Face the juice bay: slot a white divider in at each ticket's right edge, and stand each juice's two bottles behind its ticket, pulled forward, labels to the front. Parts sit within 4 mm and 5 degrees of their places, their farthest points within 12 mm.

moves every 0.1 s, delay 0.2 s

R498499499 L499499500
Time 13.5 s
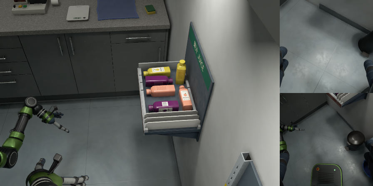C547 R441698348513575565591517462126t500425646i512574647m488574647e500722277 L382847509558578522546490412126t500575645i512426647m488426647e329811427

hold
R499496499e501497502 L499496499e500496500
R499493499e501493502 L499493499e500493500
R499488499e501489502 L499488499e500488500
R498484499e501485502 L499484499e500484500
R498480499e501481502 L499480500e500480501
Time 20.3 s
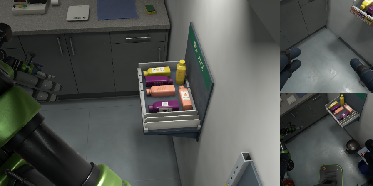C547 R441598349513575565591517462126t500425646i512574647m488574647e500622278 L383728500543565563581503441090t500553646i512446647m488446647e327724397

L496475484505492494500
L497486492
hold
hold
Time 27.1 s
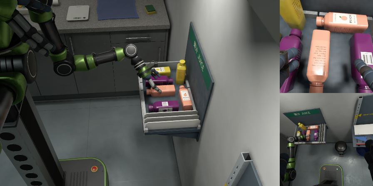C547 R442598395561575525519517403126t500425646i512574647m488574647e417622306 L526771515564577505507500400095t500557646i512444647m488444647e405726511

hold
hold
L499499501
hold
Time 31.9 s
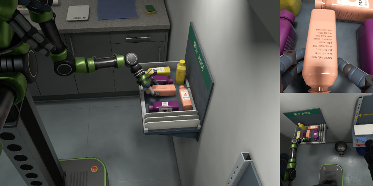C547 R442598395561575525519517403126t500425646i512574647m488574647e417622306 L525779515557582503513494401045t500522644i512460647m488461647e408726511

L499481500487489516500
L499482500487489516500
L499484500487489516500
L499485500487490517500
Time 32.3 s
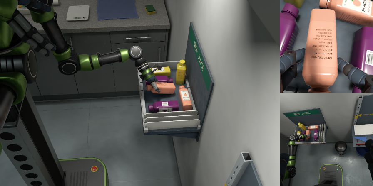C547 R443598395561575525519517403126t500425646i512574647m488574647e417622306 L525774514543590497525485404045t500522644i512460647m488461647e414725513

L498486499487490517500
L498487499488490517500
L498488499488490517500
L497489500488490517500
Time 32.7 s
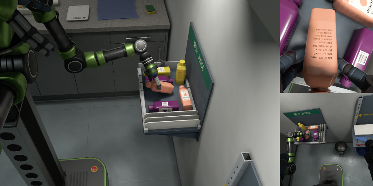C547 R443598395561575525519517403126t500425646i512574647m488574647e417622306 L525769513525596487540478411045t500522644i512460647m488461647e421724515

L497490500487490517500
L496490501488490516500
L496490501488490517500
L495491502488490517500
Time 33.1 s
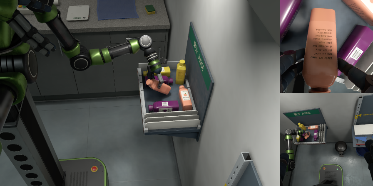C547 R443598395561575525519517403126t500425646i512574647m488574647e417622306 L524766513506596474556475421045t500522644i512460647m488461647e427722518

L495491502488490517500
L495492503488490517500
L496492503489491518500
L495493503489491518500
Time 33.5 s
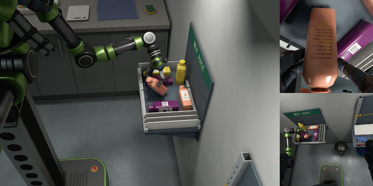C547 R443598395561575525519517403126t500425646i512574647m488574647e417622306 L522764513493592462568477431045t500522644i512460647m488461647e433719520

L496493503489490518500
L495494503489490518500
L496494504489490518500
L495495504489490518500
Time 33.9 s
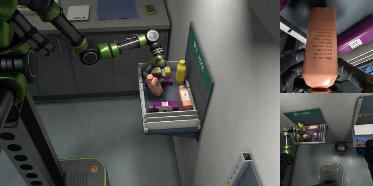C547 R443598395561575525519517403126t500425646i512574647m488574647e417622306 L521762513479583449579484441045t500522644i512460647m488461647e438717523

L496496504489490517500
L497500503491492515500
L498502502493494511500
L499502501496496507500
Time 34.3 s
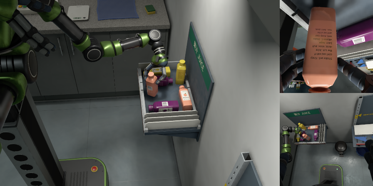C547 R443598395561575525519517403126t500425646i512574647m488574647e417622306 L520760514470571436588495452045t500522644i512460647m488461647e441715526

hold
hold
hold
L498499501
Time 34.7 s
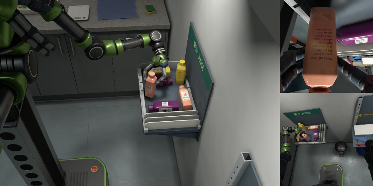C547 R443598395561575525519517403126t500425646i512574647m488574647e417622306 L520761514467565431590500457045t500522644i512460647m488461647e442714527

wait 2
L498499501
Lt500478492i500523495m500522495
hold
L498499501
hold
